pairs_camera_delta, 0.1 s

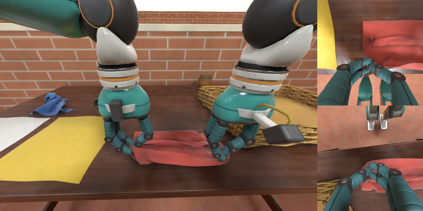R 142 100 235, 0 88 48, -100 -2 3, 0, tips 0 -5 146, 12 5 148, -12 2 147. L -61 93 246, 0 88 48, 100 1 -3, 0, tips 0 5 143, 12 -5 145, -12 -6 145. Base. Head 0 29. Camera 260, 0 -88 -48

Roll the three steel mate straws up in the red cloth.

R: position x=+1 y=-3 z=-1 thumb thumb_x=+0 thumb_y=+15 thumb_z=-7 index index_x=+0 index_y=-14 index_z=-7 middle middle_x=+0 middle_y=-10 middle_z=-5 | L: position x=+0 y=-3 z=-1 thumb thumb_x=+0 thumb_y=-6 thumb_z=-3 index index_x=+0 index_y=+6 index_z=-2 middle middle_x=+0 middle_y=+6 middle_z=-3 | base forward=+0 left=+0 turn_left=+0.0
